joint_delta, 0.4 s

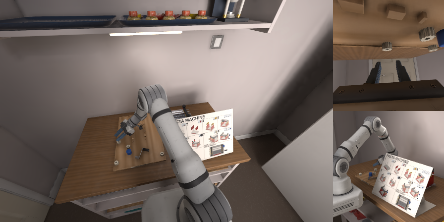R joints -19 56 89 69 65 39, 551 374 927, -31 79 -53, -93 -37 0, 36. Torso joints 569. Base. Camera 6 135 1608, 73 -14 -67, -18 -98 0

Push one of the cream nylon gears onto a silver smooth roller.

R500520492505495488500 B500500500
